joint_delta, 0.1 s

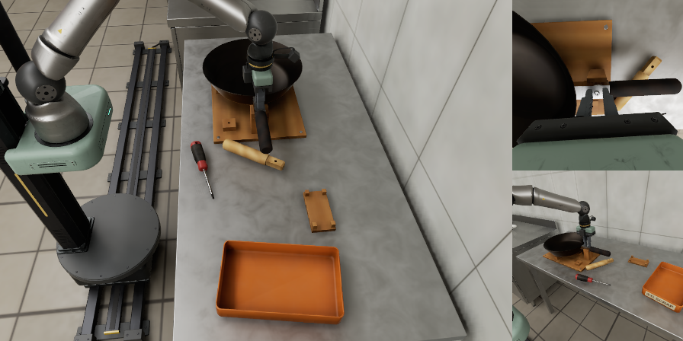R joints -27 45 -52 84 36 69 148, 620 -47 120, 0 0 -100, 5 -100 0, 18. Torso joints 442. Base. Camera 519 -885 801, 7 65 -76, 99 -10 0

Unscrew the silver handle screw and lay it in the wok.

R500500500500500500503500 B500500500
